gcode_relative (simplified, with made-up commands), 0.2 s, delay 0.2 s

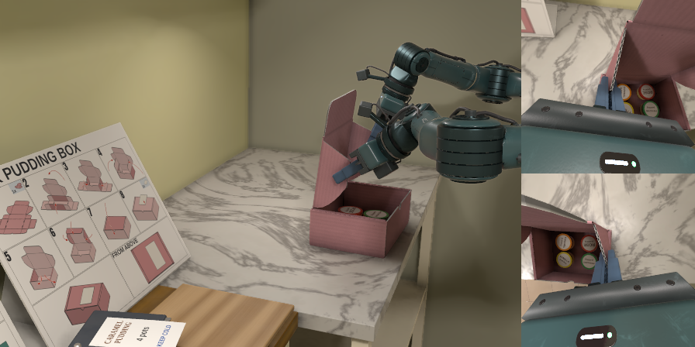R 559 -130 179, 36 7 -93, 24 -97 2, 2. L 563 99 161, 76 -17 -62, -23 -97 -1, 2. Base. Camera 223 1342 549, 37 -88 -29, -92 -39 1

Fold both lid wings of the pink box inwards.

T1 G91 G1 X-4.0 Y5.6 Z-2.0 A0.8 B-1.1 C-7.1 S4.0
T2 G91 G1 X-3.6 Y-6.1 Z-1.5 A-0.8 B-1.7 C6.8 S4.0
